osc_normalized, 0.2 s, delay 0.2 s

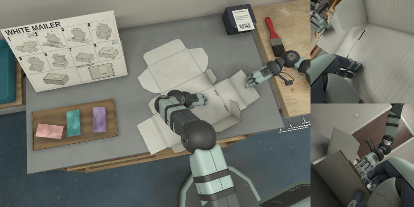R 504 -200 47, 5 55 -83, -10 83 54, 1, tips 14 27 89, 17 44 88, 5 38 57, -8 35 51. L 522 34 13, 2 -2 -100, 7 100 -2, 81, tips 14 9 103, 18 -89 104, 3 -94 105, -11 -90 102. Base. Camera 307 310 1006, 28 -12 -95, -40 -92 -1

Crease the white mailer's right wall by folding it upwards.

[-0.005, 0.115, 0.155, -0.198, -0.002, -0.012, 1.00, -0.002, 0.016, -0.012, -0.001, -0.010, -0.005, 0.000, 0.000, 0.000, 0.000, 0.000, 0.000, 0.000, 0.000, 0.000, 0.000, 0.000, 0.000, -0.81, 0.000, 0.000, 0.000, 0.000, 0.000, 0.000, 0.001, 0.007, 0.002, 0.000, 0.000, 0.000, 0.000, 0.000, 0.000]
